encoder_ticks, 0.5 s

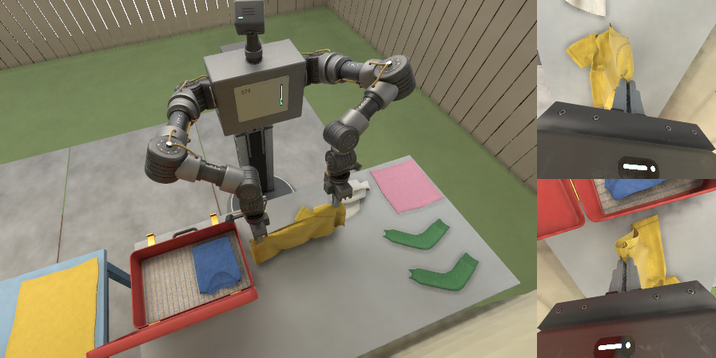R joints 106 20 -120 102 -61 -3 80, 569 -169 219, 22 0 -97, -97 0 -22, 3. L joints 117 14 -120 101 -62 8 86, 567 127 298, 22 0 -98, 98 0 22, 3. Torso joints 804. Base. Camera 948 -234 1146, -55 16 -82, 32 95 -3
3255,2279,684,3206,1352,2017,2955,3,3374,2210,686,3202,1344,2141,3026,3,804,0,0,2048

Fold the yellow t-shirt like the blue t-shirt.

3194,2262,664,3125,1403,1943,2898,0,3314,2196,659,3141,1382,2050,2986,0,804,0,0,2048
